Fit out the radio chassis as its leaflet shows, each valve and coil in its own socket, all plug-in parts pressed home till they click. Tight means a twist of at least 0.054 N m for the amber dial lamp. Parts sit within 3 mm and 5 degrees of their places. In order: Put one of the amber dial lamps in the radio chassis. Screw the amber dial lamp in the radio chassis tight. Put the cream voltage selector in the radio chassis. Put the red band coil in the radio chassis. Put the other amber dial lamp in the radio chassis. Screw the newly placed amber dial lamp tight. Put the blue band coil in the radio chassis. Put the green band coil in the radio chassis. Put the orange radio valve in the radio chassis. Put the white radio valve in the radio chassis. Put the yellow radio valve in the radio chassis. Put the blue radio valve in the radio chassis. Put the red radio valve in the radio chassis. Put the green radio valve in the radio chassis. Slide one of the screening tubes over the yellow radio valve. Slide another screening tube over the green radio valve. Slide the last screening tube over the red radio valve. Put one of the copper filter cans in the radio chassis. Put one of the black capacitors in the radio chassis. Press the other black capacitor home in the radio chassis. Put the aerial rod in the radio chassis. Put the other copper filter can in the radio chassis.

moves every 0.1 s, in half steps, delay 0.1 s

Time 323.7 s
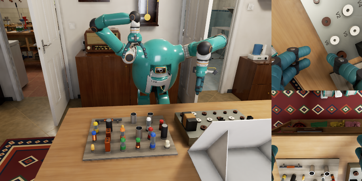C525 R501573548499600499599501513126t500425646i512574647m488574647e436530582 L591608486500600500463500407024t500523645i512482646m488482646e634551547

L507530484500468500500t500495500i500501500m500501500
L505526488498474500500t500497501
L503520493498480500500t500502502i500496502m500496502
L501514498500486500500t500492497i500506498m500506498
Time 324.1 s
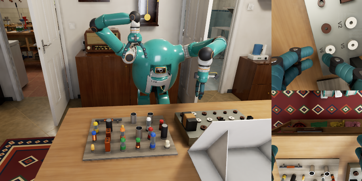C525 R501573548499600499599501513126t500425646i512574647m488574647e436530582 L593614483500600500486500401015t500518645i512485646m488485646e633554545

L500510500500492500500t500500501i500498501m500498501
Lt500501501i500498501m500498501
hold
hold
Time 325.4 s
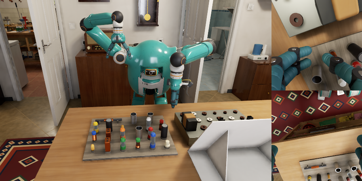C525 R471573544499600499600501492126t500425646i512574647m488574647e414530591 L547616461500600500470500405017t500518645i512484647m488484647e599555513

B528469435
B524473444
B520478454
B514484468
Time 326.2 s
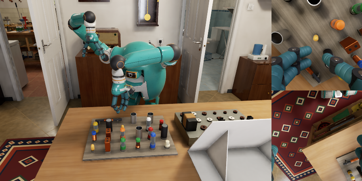C525 R433573549500600500594500467126t500425646i512574647m488574647e391530609 L485616449500600500446500416017t500518645i512484647m488484647e549555486

hold
hold
hold
hold
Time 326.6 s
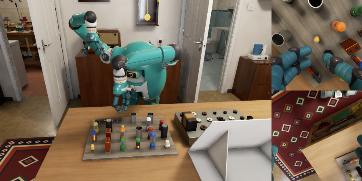C525 R434573549499600500594501467126t500425646i512574647m488574647e391530609 L486616449500600500446500416017t500518645i512484647m488484647e550555486

L501510498
L501520496500498500500
L501524496
L499524496500498500500
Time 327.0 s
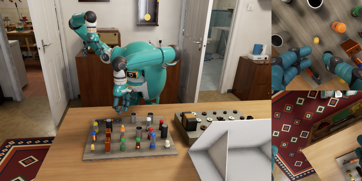C525 R434573549499600500594501467126t500425646i512574647m488574647e391530609 L486618448500600500447500415017t500518645i512484647m488484647e550556485

L500540498
L500558500
L500570500
L500572500
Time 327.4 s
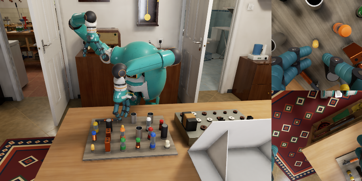C525 R434573549499600500594501467126t500425646i512574647m488574647e391530609 L486627448500600500448500415017t500518645i512484647m488484647e550560484

L500560500
L500542500
L500522500
hold
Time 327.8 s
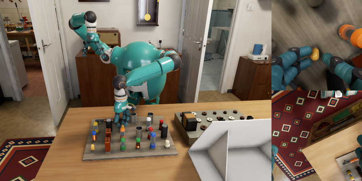C525 R434573549499600500594501467126t500425646i512574647m488574647e391530609 L486640448500600500448500415017t500518645i512484647m488484647e550566482

hold
hold
Lt500495500i500505500m500505500
L502500500
Lt500495500i500505500m500505500
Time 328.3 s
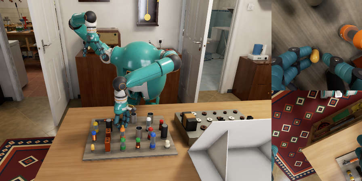C525 R434573549499600500594501467126t500425646i512574647m488574647e391530609 L486640448500600500448500415016t500517645i512484647m488484647e550567482

Lt500495500i500505500m500505500
Lt500499500i500505500m500506500
Li500501500m500501500
Lt500494498i500504498m500504498
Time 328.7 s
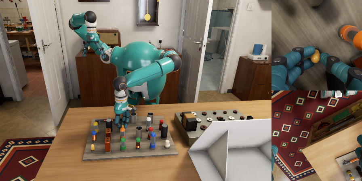C525 R434573549499600500594501467126t500425646i512574647m488574647e391530609 L486640448500600500448500415006t500513646i512490647m488489648e550567482

Lt500488495i500507496m500507496
Lt500486493i500509495m500510495
Lt500487494
Li500509497m500511496
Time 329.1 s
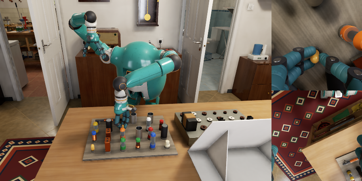C525 R434573549499600500594501467126t500425646i512574647m488574647e391530609 L486640448500600500448500415003t500511645i512491646m488490646e550567482

hold
hold
hold
L500490500
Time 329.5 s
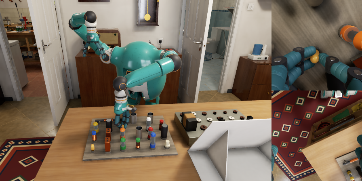C525 R434573549499600500594501467126t500425646i512574647m488574647e391530609 L486640448500600500448500415003t500511645i512491646m488490647e550567482

L500478500500498500500
L504460499500492500500
L511446502500482500500
L530434507500472500500
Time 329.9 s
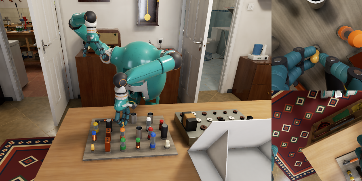C525 R434573549499600500594501467126t500425646i512574647m488574647e391530609 L487634448500600500452500413003t500511645i512491646m488490647e551565483

L552432512500468500500e552448512
L572444516500466500500e574454515
L585462519502464500500e584468517
L591480520502464500500
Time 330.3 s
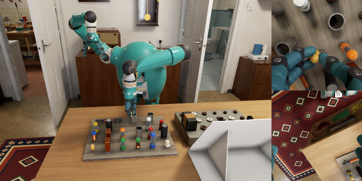C525 R434573549499600500594501467126t500425646i512574647m488574647e391530609 L499621451499600500475499403003t500511645i512491646m488490647e562555485

L593488521501464498500
L595494521501464498500
L595498521500464500500
L596498523500466500500
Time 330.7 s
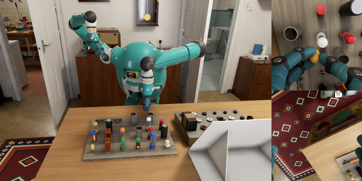C525 R434573549499600500594500467126t500425646i512574647m488574647e391530609 L520619455500600500502500400003t500511645i512491646m488490647e582551490

L594498523502466500500
L595498521502464500500
L595498521501464498500
L593498521501464498500
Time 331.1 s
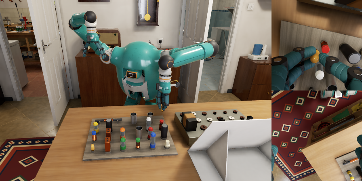C525 R434573549499600500594500467126t500425646i512574647m488574647e391530609 L541618460499600500529500404003t500511645i512491646m488490647e601553499

L593498521500466500500
L595498521500466500500
L593498521502464500500
L593498521501464498500
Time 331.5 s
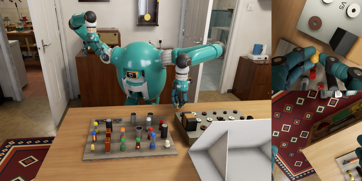C525 R434573549499600500594500467126t500425646i512574647m488574647e391530609 L562618465499600500554500416003t500511645i512491646m488490647e617557512

L593498521500466498500
L595498521500466500500
L595498521500464500500
L593498521500464498500e532530558
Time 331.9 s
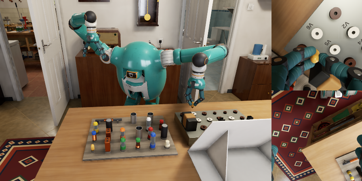C525 R434573549499600500594500467126t500425646i512574647m488574647e391530609 L583618470499600500574500433003t500511645i512491646m488490647e628562526

L593500521501466498500e527530555
L593504519500464500500e524528556
L591508520500466500500e519524553
L578512518500470500500e515522546
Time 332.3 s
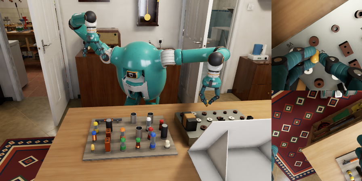C525 R434573549499600500594501467126t500425646i512574647m488574647e391530609 L604618475499600500590500456003t500511645i512491647m488490647e635569540

L563518514500474498500
L541522509501482498500
L522522505501488498500
L506512501
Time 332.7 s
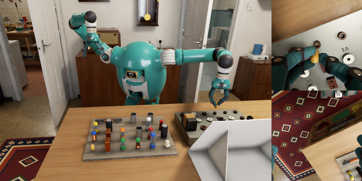C525 R434573549499600500594501467126t500425646i512574647m488574647e391530609 L616622478500600501596500472003t500511645i512491647m488490647e637572548

hold
L500500500
hold
L500502500
L498514500
L498526500
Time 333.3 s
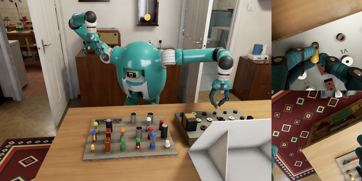C525 R434573549499600500594501467126t500425646i512574647m488574647e391530609 L617623478500600500596500473003t500511645i512491647m488490647e637572548

L500528500
L500522500
L500518500
L500514498
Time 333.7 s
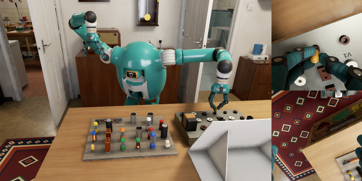C525 R434573549499600500594501467126t500425646i512574647m488574647e391530609 L616629478500600500596500473003t500511645i512491647m488490647e637572548

hold
hold
hold
L500504500500514502500e500506502
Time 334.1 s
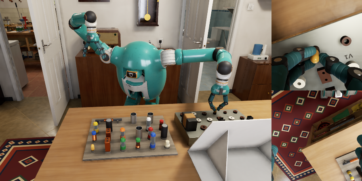C525 R434573549499600500594501467126t500425646i512574647m488574647e391530609 L617630478501600500596500473003t500511645i512491646m488491646e637572548

L500504500500530502500
L498504499500556500500
L498504499500578500500e500502500
L496502501500588500500
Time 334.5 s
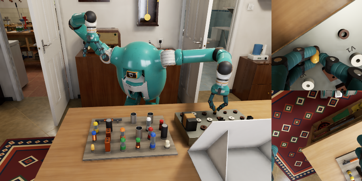C525 R434573549499600500594501467126t500425646i512574647m488574647e391530609 L616630477500600500584500445003t500511645i512491646m488491646e637572548

L496502501500590500500e502510501
L496502501500592500500
L496502501500590502500
L497502503500580502500e500506502
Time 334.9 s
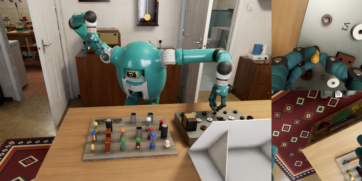C525 R434573549499600500594501467126t500425646i512574647m488574647e391529609 L616630477500600500539500408003t500511645i512491646m488491646e638573548

L497502503500568500500
L499502502500540500500
L499502502500514500500
hold
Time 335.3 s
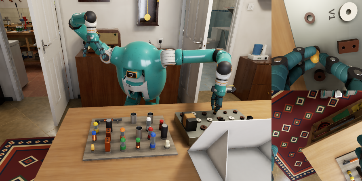C525 R434573549499600500594501467126t500425646i512574647m488574647e391530609 L616630477500600500491500400003t500511645i512491646m488491646e637573548

hold
L499502502502516500500
L499502502502536500500
L499502502500564502500e500506502
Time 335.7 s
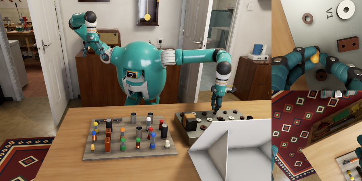C525 R434573549499600500594501467126t500425646i512574647m488574647e391530609 L616630477501600500482500402003t500511645i512491646m488491646e637573548

L497502505500590502500
L499502504500602500500e500506502
L499502504502604500500
L499502506502604501500e500504500
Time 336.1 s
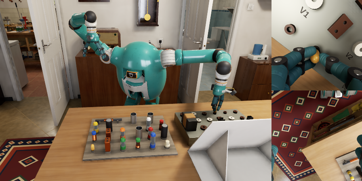C525 R434573549499600500594501467126t500425646i512574647m488574647e391530609 L615630478500600500425500434003t500511645i512491646m488491646e637574548

L501502506500604502500
L501502506500604500500e501506504
L503502505500604500500
L503502505502604501500e501506504
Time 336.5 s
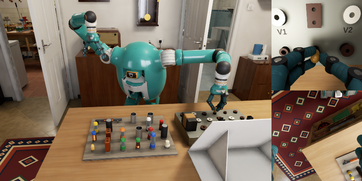C525 R434573549499600500594501467126t500425646i512574647m488574647e391530609 L615630478500600500400500506003t500511645i512491646m488491646e638574549

L505502505502604500500
L505500505500604500500e500506502
L505502503500604500500
L507502503502604500500e500504498
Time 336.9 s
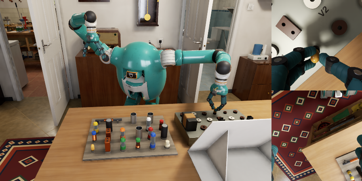C525 R434573549499600500594501467126t500425646i512574647m488574647e391530609 L615630478500600499434500575003t500511645i512491646m488491646e638575549

L507500503502602500500
L506502501500594500500e500504498
L506502501500578500500
L504500501500546500500
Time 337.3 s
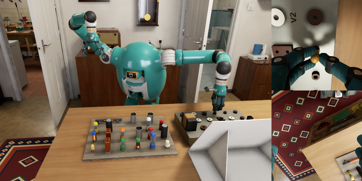C525 R434573549499600500594501467126t500425646i512574647m488574647e391530609 L616630479500600500501500600003t500511645i512491646m488491646e638575549

hold
L504502499502502500500
hold
hold
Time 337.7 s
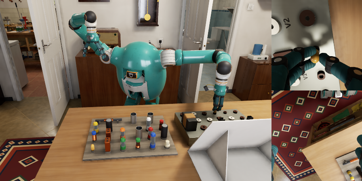C525 R434573549499600500594501467126t500425646i512574647m488574647e391530609 L616630479500600500514500599003t500511645i512491646m488491646e638575549

L502500501t500490496i500507497m500506497
L502498501t500497499i500502499m500502499
Lt500501500i500499500m500499500
L502498501500494500500t500502500i500498500m500498500
L500498502500466500500t500503500i500497500m500497500e500504498
L500500500500436500500t500504500i500496500m500496500
L500500500500414500500t500504500i500494500m500494500e500500498
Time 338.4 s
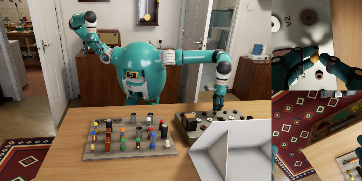C525 R434573549499600500594501467126t500425646i512574647m488574647e391530609 L616630479500600500503500600008t500513645i512488647m488488647e638575549

L498500500500400500500t500503500i500494500
L498500499500396498500t500502500m500497500e499498496
L496500499500396498500i500499500
L495498497500396500500e500500498
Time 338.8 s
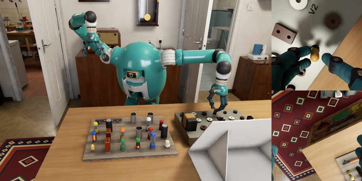C525 R434573549499600500594501467126t500425646i512574647m488574647e391530609 L616630479500600500437500578017t500517645i512482647m488483647e638575549

L498500499500396500500i500501500m500501500
L500500498500394500500e499498496
L499500496500394500500
L501500496500396498500e500498498
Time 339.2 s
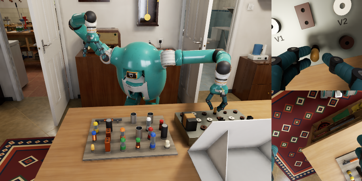C525 R434573549499600500594501467126t500425646i512574647m488574647e391530609 L615630478500600500400500509018t500518646i512483647m488483647e638574549

L501500498500396498500
L501500498500396500500e500498498
L501500498500396500500
L501500498500396498500e499498496
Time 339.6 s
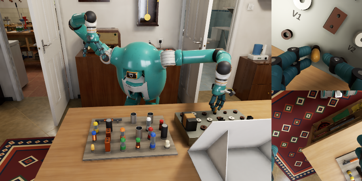C525 R434573549499600500594501467126t500425646i512574647m488574647e391531609 L615630478500600500424500435017t500518646i512483647m488484647e637573548

L501500498500396498500
L501500498498396500500e500500498
L502500500500396500500
L504500501500394500500e500500498
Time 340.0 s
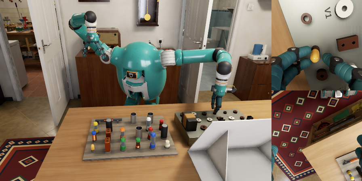C525 R434573549499600500594501467126t500425646i512574647m488574647e391530609 L616630477500600500493500400017t500518646i512483647m488484647e637573548

L504500501500394500500
L502500501500396500500e500502502
L502502501500396498500
L502500501500396498500e500500502
